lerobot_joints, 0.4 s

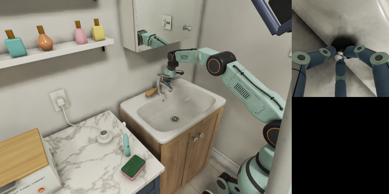R joints 8 49 48 0 52 -117, 727 -104 873, 35 -7 -93, -31 93 -18, 19, tips 0 -17 147, 15 9 147, -16 10 147. Torso joints 171. Camera -80 689 1487, 67 -49 -55, -61 -79 -3
{"j1.pos": 7.6, "j2.pos": 48.5, "j3.pos": 47.8, "j4.pos": 0.1, "j5.pos": 52.0, "j6.pos": -117.1, "grip.pos": 13, "thumb_x.pos": 0.0, "thumb_y.pos": -16.8, "thumb_z.pos": 147.2, "index_x.pos": 14.8, "index_y.pos": 9.1, "index_z.pos": 146.9, "middle_x.pos": -15.8, "middle_y.pos": 9.8, "middle_z.pos": 146.6, "t1.pos": 170.7}

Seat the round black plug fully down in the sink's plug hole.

{"j1.pos": 7.6, "j2.pos": 44.1, "j3.pos": 54.7, "j4.pos": 0.2, "j5.pos": 49.7, "j6.pos": -117.1, "grip.pos": 1, "thumb_x.pos": 0.0, "thumb_y.pos": -7.2, "thumb_z.pos": 142.9, "index_x.pos": 3.6, "index_y.pos": 2.5, "index_z.pos": 141.2, "middle_x.pos": -6.0, "middle_y.pos": 3.4, "middle_z.pos": 141.8, "t1.pos": 170.7}
